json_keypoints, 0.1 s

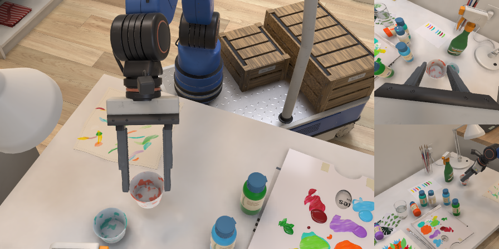R 705 660 131, 24 61 -75, 93 -36 0, 67. Camera 779 1050 791, -24 -58 -78, -92 38 0
{"arm": {"points": [676.5, 586.0, 221.0, 664.4, 675.2, 130.6, 745.6, 644.2, 130.9]}}

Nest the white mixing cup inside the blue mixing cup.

{"arm": {"points": [680.8, 585.8, 220.2, 670.7, 674.9, 130.1, 749.1, 644.6, 130.5]}}
